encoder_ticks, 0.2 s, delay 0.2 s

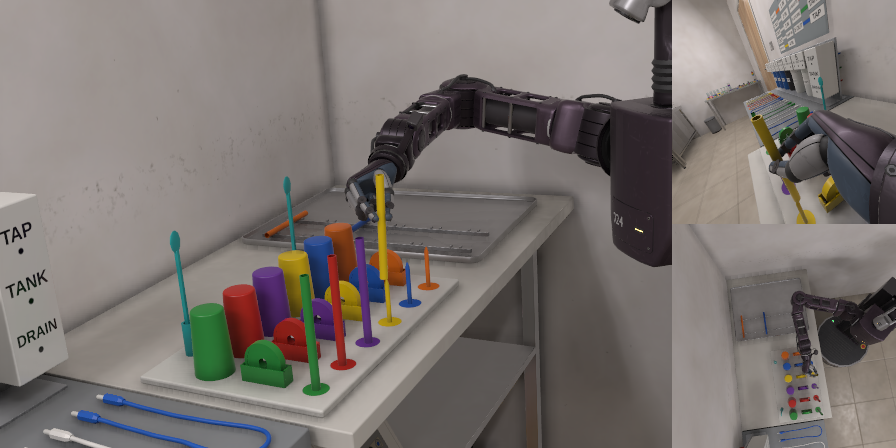R joints 105 64 -103 120 90 -19 74, 487 -67 182, -5 86 -51, 99 9 5, 1, tips 13 28 105, 13 47 106, 6 37 55, -8 36 48, -18 35 43. Torso joints 522. Base. Camera 765 1157 555, -16 -94 -29, -98 20 -9
3245,2776,872,3410,3076,1829,2888,1,13,28,105,13,47,106,6,37,55,-8,36,48,-18,35,43,522,0,0,2048

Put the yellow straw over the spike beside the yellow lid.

3177,2776,856,3413,2965,1880,2936,0,14,39,102,15,38,103,6,37,54,-8,36,48,-18,35,43,522,0,0,2048
